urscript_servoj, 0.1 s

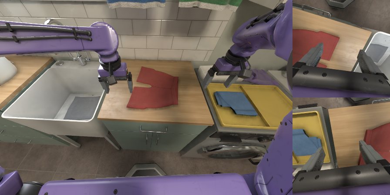R joints 163 -16 -26 105 46 -80 -9, 453 -334 224, 1 0 -100, 0 100 0, 94. L joints 151 24 45 105 -13 -87 75, 440 108 221, 1 0 -100, 0 100 0, 94. Torso joints 706. Base. Head -2 52. Camera 117 -1 565, 62 -2 -78, -3 -100 0
servoj([2.8363, -0.2829, -0.4608, 1.8297, 0.8114, -1.3955, -0.1538]) # right
rq_move(0) # right
servoj([2.6374, 0.4224, 0.7941, 1.8277, -0.2258, -1.5246, 1.3163]) # left
rq_move(0) # left
set_torso([0.706])
set_base([0.000, 0.000, 0.0000])
set_head([-0.0341, 0.9071])

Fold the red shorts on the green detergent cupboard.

servoj([2.8341, -0.2794, -0.4634, 1.8296, 0.8100, -1.3941, -0.1574]) # right
servoj([2.6337, 0.4154, 0.7962, 1.8199, -0.2218, -1.5274, 1.3171]) # left
set_base([0.032, -0.001, -0.0597])
